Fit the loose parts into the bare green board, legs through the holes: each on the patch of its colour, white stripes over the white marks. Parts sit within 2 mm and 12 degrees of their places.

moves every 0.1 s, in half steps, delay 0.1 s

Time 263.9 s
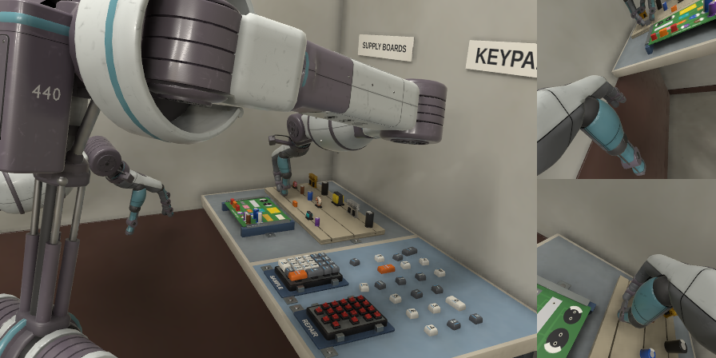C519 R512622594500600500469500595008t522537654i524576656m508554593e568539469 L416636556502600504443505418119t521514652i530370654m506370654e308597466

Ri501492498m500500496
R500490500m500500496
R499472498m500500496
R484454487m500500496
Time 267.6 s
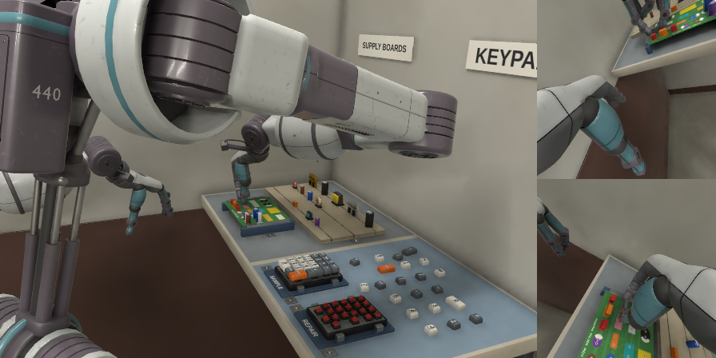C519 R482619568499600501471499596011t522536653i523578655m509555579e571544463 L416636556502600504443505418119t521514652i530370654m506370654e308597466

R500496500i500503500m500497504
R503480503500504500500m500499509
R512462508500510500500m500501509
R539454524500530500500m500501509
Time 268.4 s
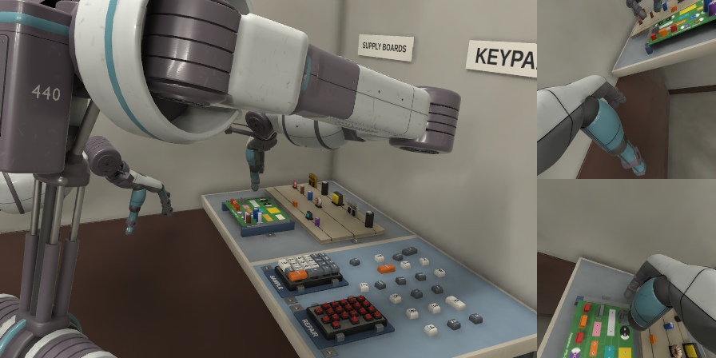C519 R493610575499600501501499600014t522534653i523583655m509554592e572542463 L416636556502600505443505418119t521514652i530370654m506370654e308597466

R599496565500578497500e470510536
R597504564500576497500e463510543
R594512559500572497500e458512547
R583518553499564496500e457512545
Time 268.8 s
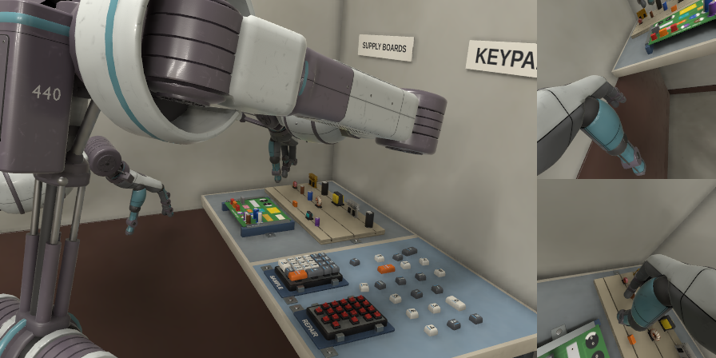C519 R513609588499600500552500586014t522534653i523583655m509554593e567544469 L416636556501600504443504418119t521514652i530370654m506370654e308597466

R565522542499552496500e459512541
R540528528500534497500
R522524516500518497500
R508518506
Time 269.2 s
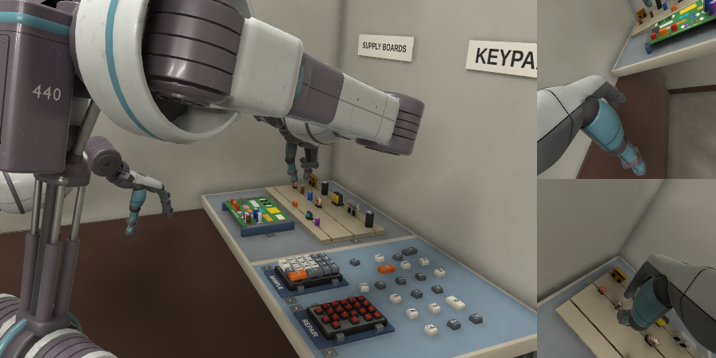C519 R527613596499600500579501561014t522534653i523583655m509554593e559546477 L416636556501600505443505418119t521514652i530370654m506370654e308597466

hold
R500500500502500499500
hold
Rt500499501i500499500
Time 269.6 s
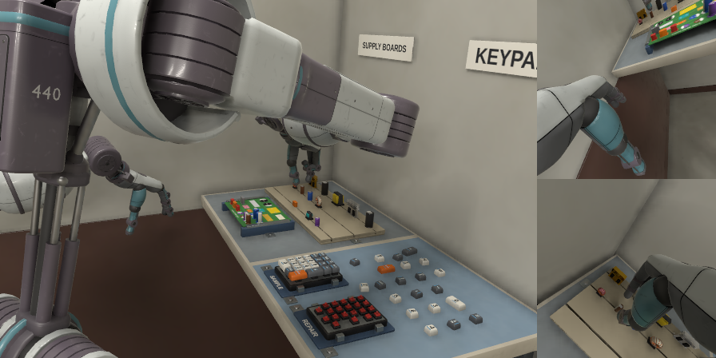C519 R528615597500600500581500559014t522534653i523583655m509554593e558547478 L416636556502600505443505418119t521514652i530370654m506370654e308597466

R498506501t500503501i500496500
R498514501t500504500
R498520501i500495499m500500499
R501520502i500499500m500501500
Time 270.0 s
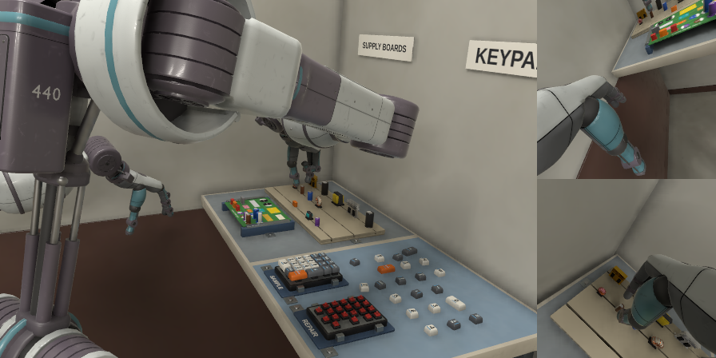C519 R528616597500600500581500559011t522535654i523580655m509554593e557548478 L416636556502600505443505418119t521514652i530370654m506370654e308597466

R501516502
R500512500m500500501
R500508500
hold
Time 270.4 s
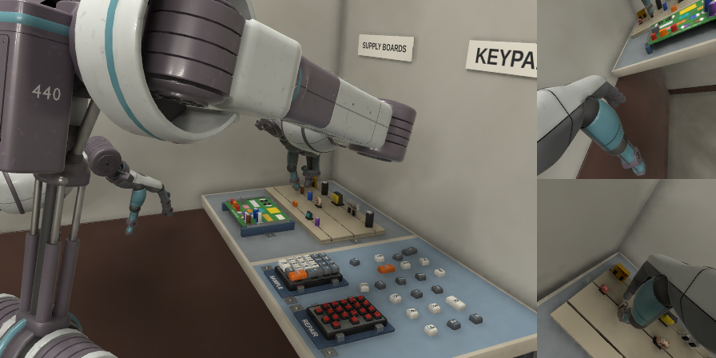C519 R528620597500600500581500559009t522537653i523579655m509555593e557550478 L416636556502600504443505418119t521514652i530370654m506370654e308597466

hold
hold
Rt499501500i500497500
R500502500t500504500i501494500
Rt500504500i501494500
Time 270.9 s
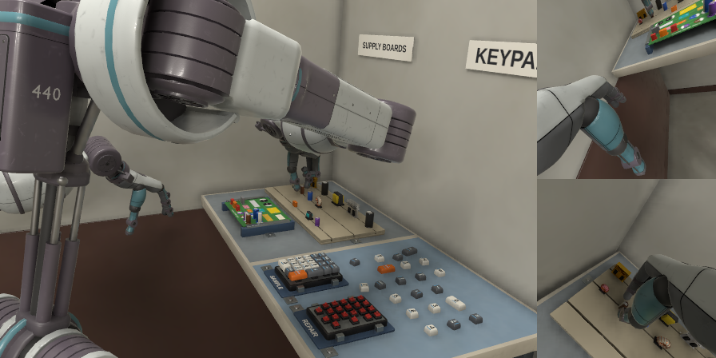C519 R528620597500600500581500559008t521538653i523578655m509554593e556550477 L416636556502600504443505418119t521514652i530370654m506370654e308597466

Rt500504500i501494500
Rt500504500i501494500
Ri501494500
Rt500501500i500497499
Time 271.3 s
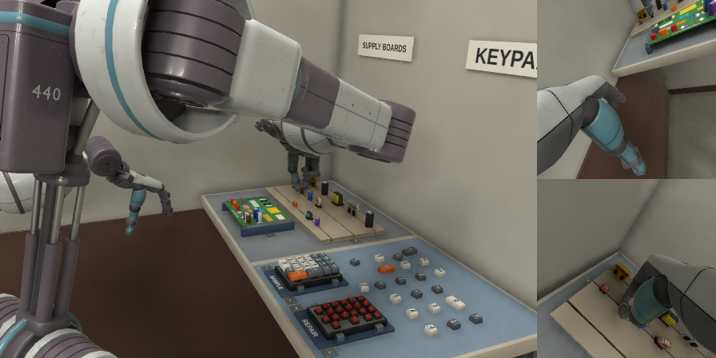C519 R528620598500600500581500559000t522542653i524571656m509554593e556550477 L416636556502600504443505418119t521514652i530370654m506370654e308597466

Rt500504499i500495498m500500498
Rt501508497i501492496m500499496
R499490498t501509497i502491497
R496470495500494500500t501510497i502490497m500500496e515482495
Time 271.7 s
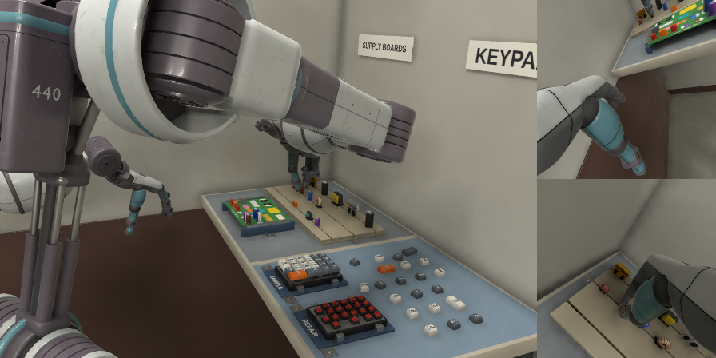C519 R528620597500600500581500559000t522542653i524570655m509554591e556550477 L416636556502600504443505418119t521514652i530370654m506370654e308597466

R488450484502474499500m500500496e537470476
R473444465502442499500m500500496e563462448
R459452446501414502500m500500496e576462426
R454464437501402502500e577464418
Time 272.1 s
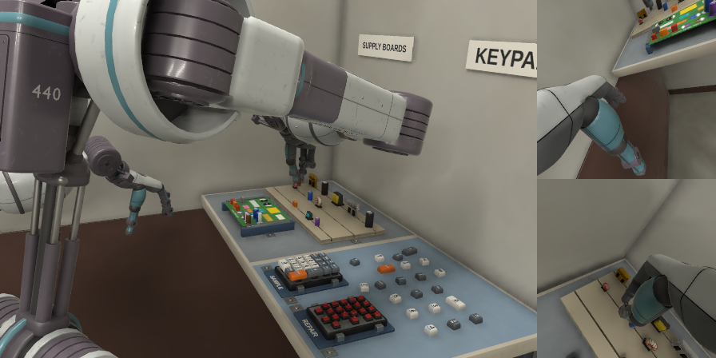C519 R524611593502600501563498578000t521543653i525570655m509554586e563545473 L416636556502600504443505418119t521514652i530370654m506370654e308597466

R454474437501400502500m500500496e567464421
R451484440500398503500e553464433
R453484446501402504500m500500496e543454449
R458490449501412504500e532444467
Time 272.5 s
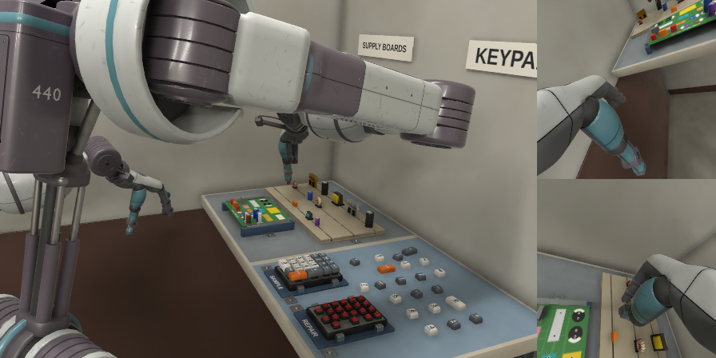C519 R514607581502600502499498600000t521543653i525570655m509554582e576538458 L416636556502600505443505418119t521514652i530370654m506370654e307597466

R464492452501420504500
R465492456500424503500t502509498m500502499
R466498458498426504500
R465500459498426504500
